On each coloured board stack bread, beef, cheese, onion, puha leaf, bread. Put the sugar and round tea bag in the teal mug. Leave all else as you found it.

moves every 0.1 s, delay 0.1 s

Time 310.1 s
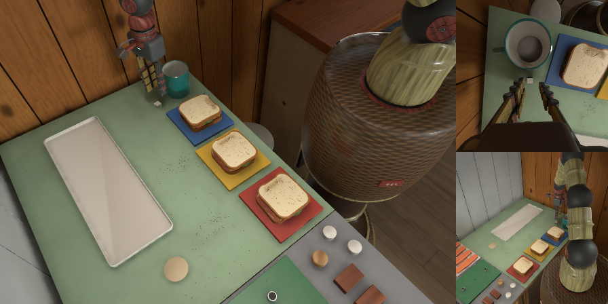C554 R447667433500600500578500438033e518522417

R499504499
R500501499
hold
hold
hold
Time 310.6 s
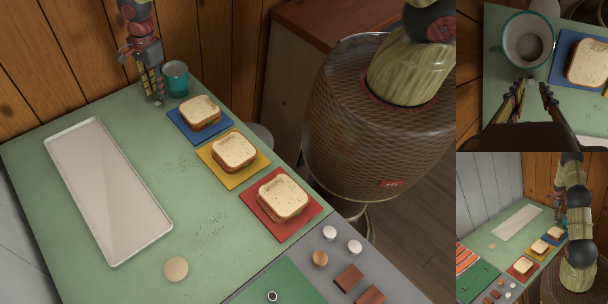C554 R446669433500600500577500436033e517523417

hold
hold
hold
hold
hold
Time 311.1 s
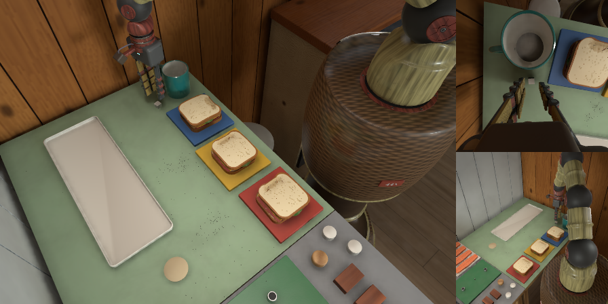C554 R446669433500600500577500436033e517523417

hold
hold
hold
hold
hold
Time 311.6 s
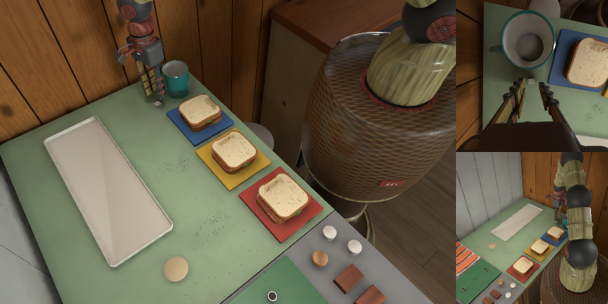C554 R446669433500600500577500436033e517523417

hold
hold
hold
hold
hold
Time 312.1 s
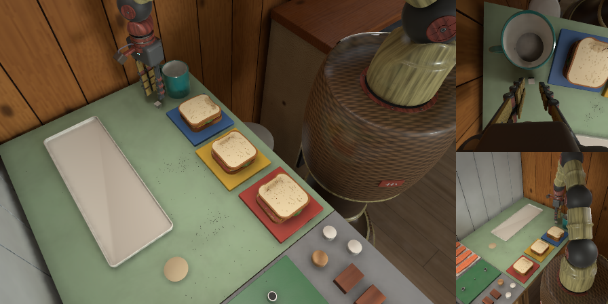C554 R446669433500600500577500436033e517523417

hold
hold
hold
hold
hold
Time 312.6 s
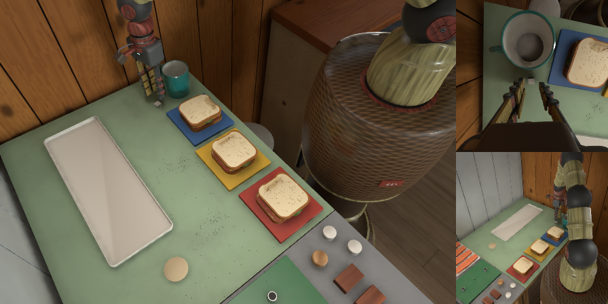C554 R446669433500600500577500436033e517523417

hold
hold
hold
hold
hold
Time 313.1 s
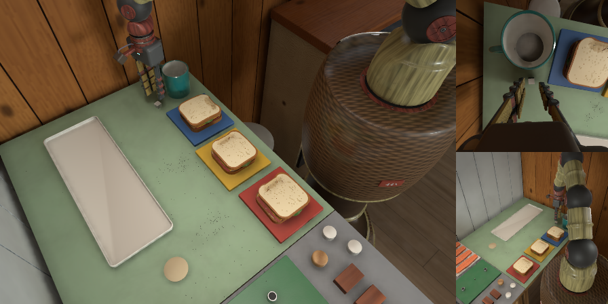C554 R446669433500600500577500436033e517523417

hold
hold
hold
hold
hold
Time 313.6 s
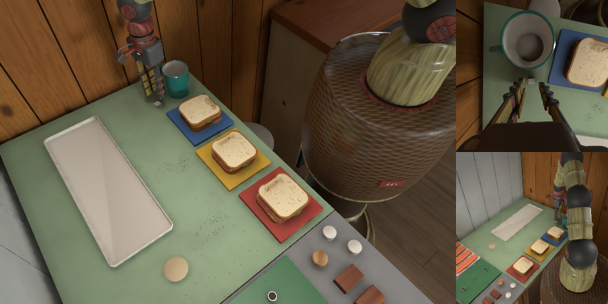C554 R446669433500600500577500436033e517523417

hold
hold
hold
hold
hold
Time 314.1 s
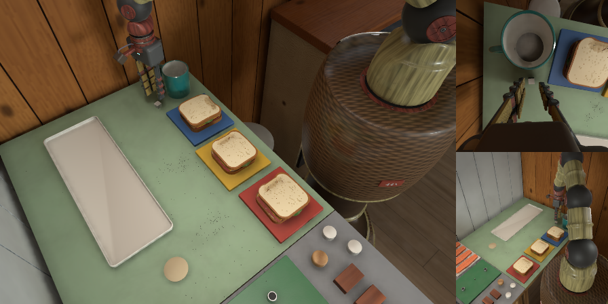C554 R446669433500600500577500436033e517523417

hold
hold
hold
R501502499
R501506499
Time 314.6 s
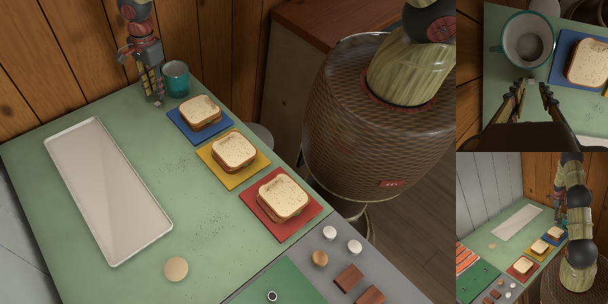C554 R446669433500600500577500436033e516524417

R500514499
R499519499500499500500
R500521498
R500519498500499501482
R501513499
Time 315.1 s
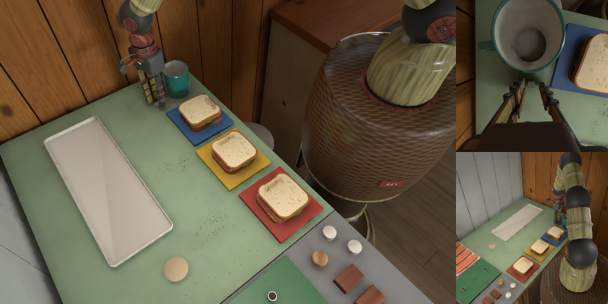C554 R445679432500600500578500437033e513530418

R502508500
R501502500
hold
R501498499
hold
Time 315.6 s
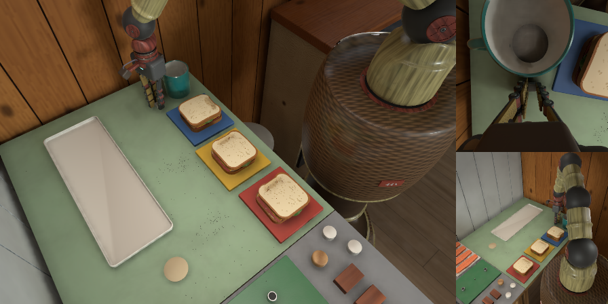C554 R445681433500600500578500437018e512532418

hold
R501498499500500500496
hold
hold
hold
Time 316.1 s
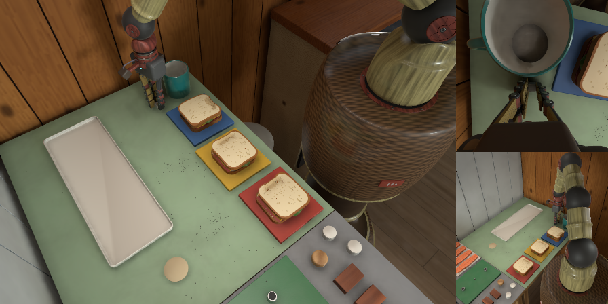C554 R445681433500600500578500437018e512532418

hold
hold
hold
hold
hold
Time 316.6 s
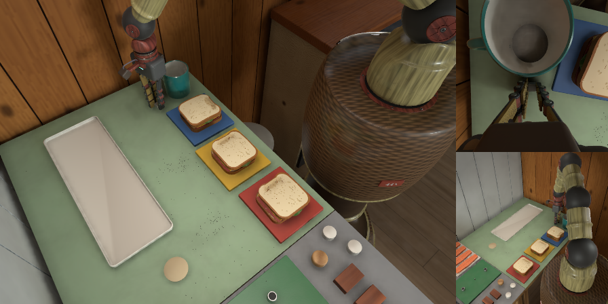C554 R445681433500600500578500437018e512532418

R501495499
R501490499
R501481500
R502473500
R504463502500499500500
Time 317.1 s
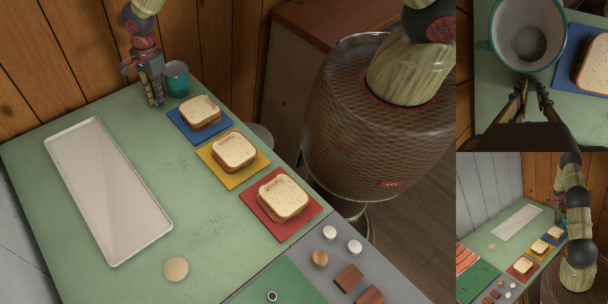C554 R446675433500600500578500437018e514527417

R506456505500498500500
R509450508500497499500
R510448510500497499500
R512447513500496499500
R514452515500495499500
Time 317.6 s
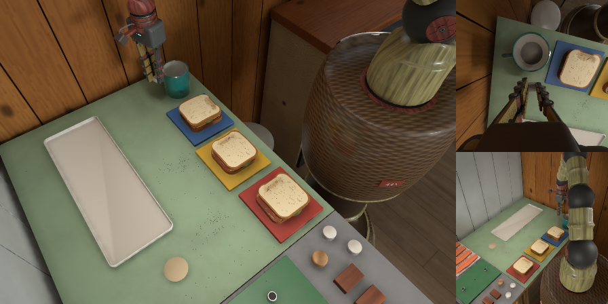C554 R450652437499600500581500441018e526512418

R520471521500493499500
R525494527501491499500
R524512525500491500500
R518516519500493500500
R511513511501496500500
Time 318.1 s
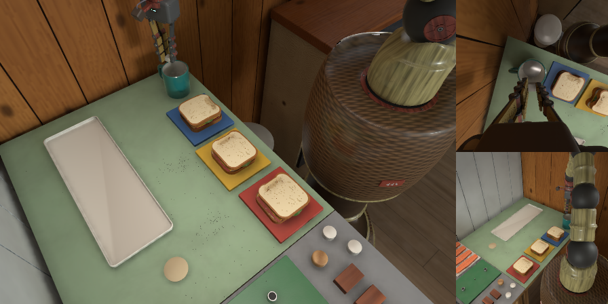C554 R459648449500600499588500453018e532507423

R507507505501498500500
R504501501501499500500
R503499500
hold
R501499500
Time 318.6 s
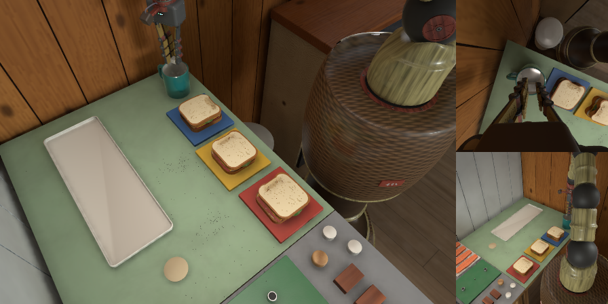C554 R461651450500600500589500454018e532508424

hold
hold
hold
hold
hold
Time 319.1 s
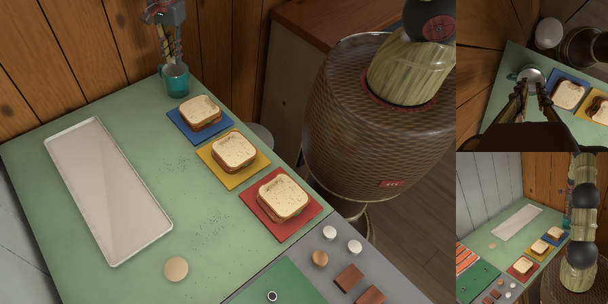C554 R461651450500600500589500454018e532508424

R501502499
R501507499
R501516498
R501523498
R501529498
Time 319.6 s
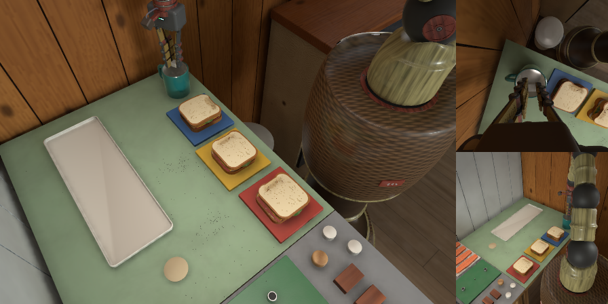C554 R461657450500600500589500454018e529512425

R501531499
R501531499
R501530499
R501527499
R502524499500500501510
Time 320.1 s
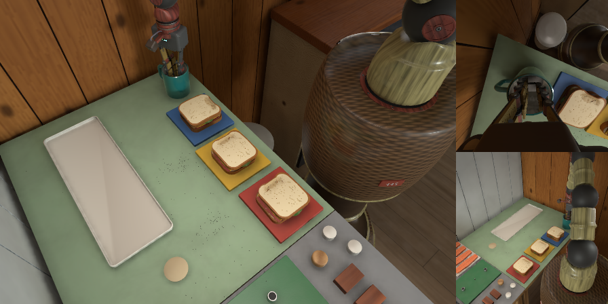C554 R461673450501600500589499454018e522522428

R501517499500500501505
R501511499
R500504500
hold
hold
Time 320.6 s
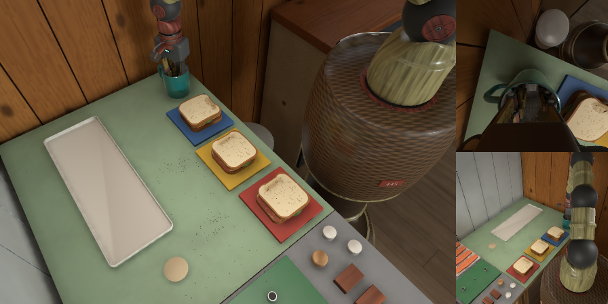C554 R461679450500600500589500454023e520526429

R502498499
hold
hold
hold
hold
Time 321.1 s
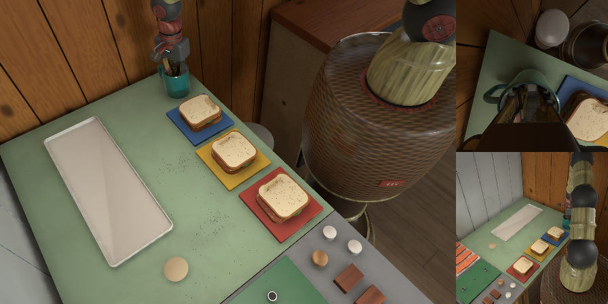C554 R461679450500600500589500454023e520525429

hold
R501494499
R501488499
R501478499
R501469499
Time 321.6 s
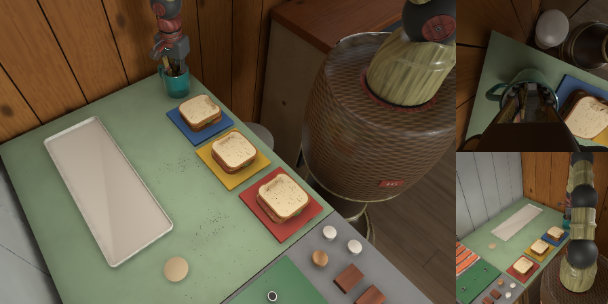C554 R461676450500600500589500454023e521523428

R500460499
R501456499
R501455499
R501456495500499499540
R502463480500498499540
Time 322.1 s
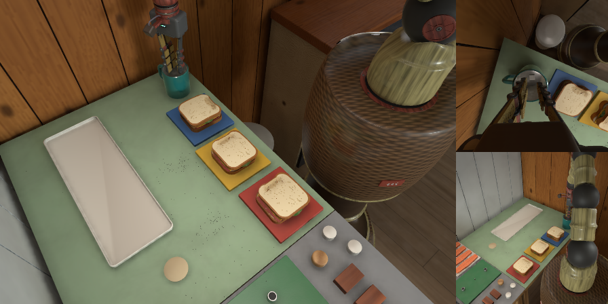C554 R461655450499600500589500455023e530510425

R503471463500496499540
R505479450500495500540
R505484444500494500540
R505491442500494500540
R505498441499494500538
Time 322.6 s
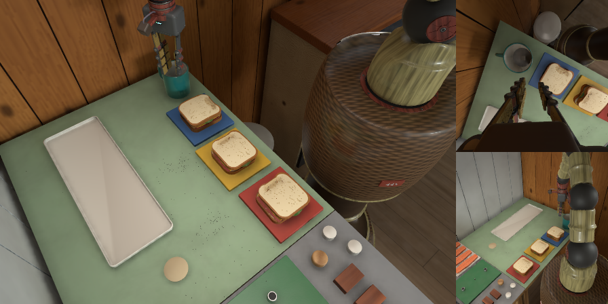C554 R463645426500600501593501462038e536501411

R505505441499494500500
R506510442499494499500
R505511442499494499500
R505511442499494500500
R505511442499494501500
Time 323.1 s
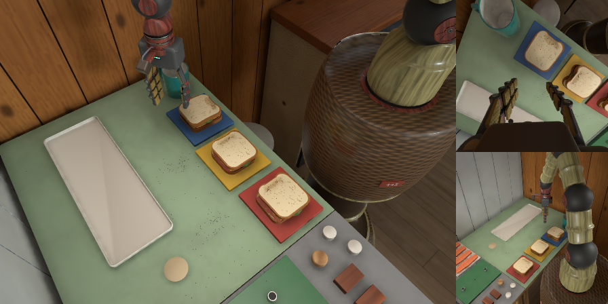C554 R465650397500600501596500472068e535502397

R506511442499494500500
R505511442499494500500
R505511443499494500500
R506512443499494500500
R505511443499495500500
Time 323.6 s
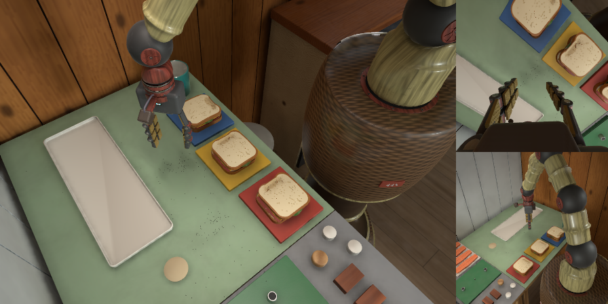C554 R468656368500600501598500483068e533506381

R505511443499494500500
R505511444499494500500
R505511444499494501500
R505511444499494501500
R505510444499494500500
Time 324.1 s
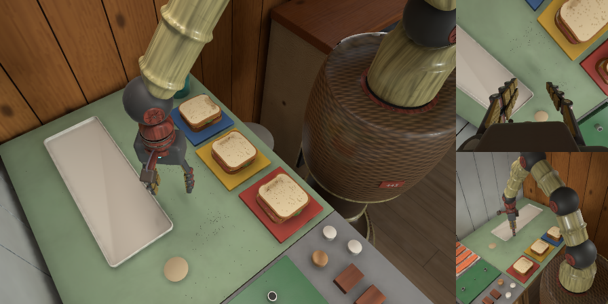C554 R470662338500600501600500493068e532512364

R505510444499494500500
R505510446499494500500
R505510449498495500500
R504508457498496500500
R503505466499496500500
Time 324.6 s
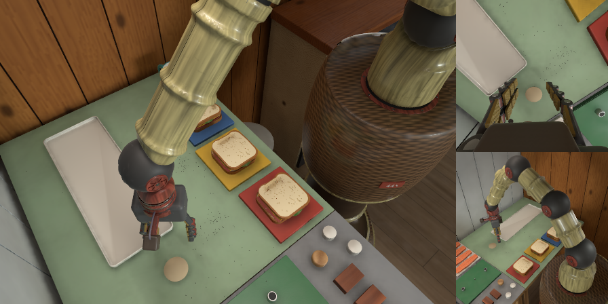C554 R472668312501600501600499502068e532521349

R502502478
R502501487
R501500495
R501499498
R501498500
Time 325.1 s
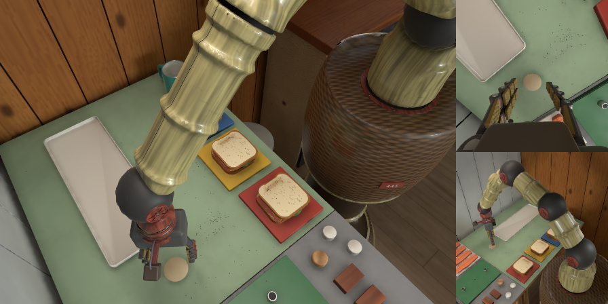C554 R473670305500600501600500504068e532524345

hold
hold
hold
hold
R501498503
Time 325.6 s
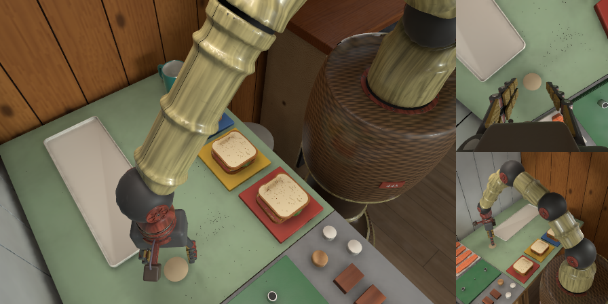C554 R473670304500600500600500504068e532524345

hold
hold
hold
R501498501
hold
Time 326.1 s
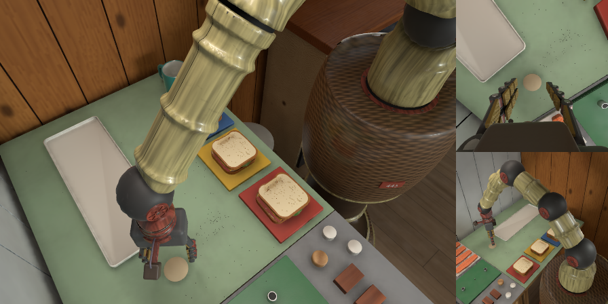C554 R473670305500600500600500504068e532523345

hold
hold
hold
hold
hold
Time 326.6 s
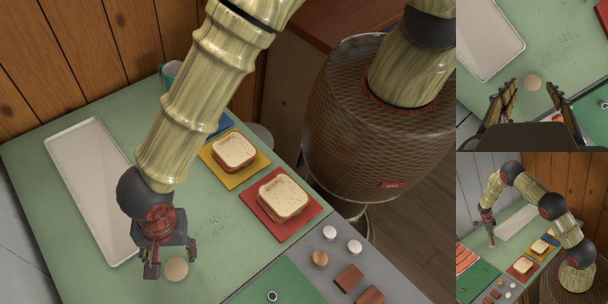C554 R473670305500600500600500504068e532523345

hold
hold
hold
hold
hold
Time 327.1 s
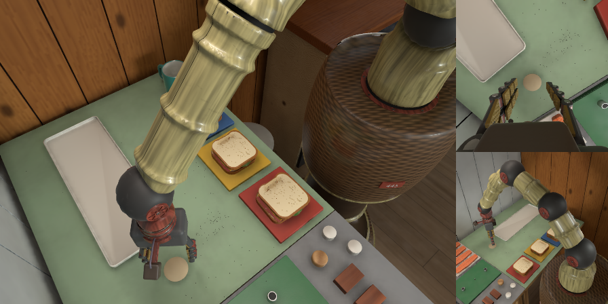C554 R473670305500600500600500504068e532523345

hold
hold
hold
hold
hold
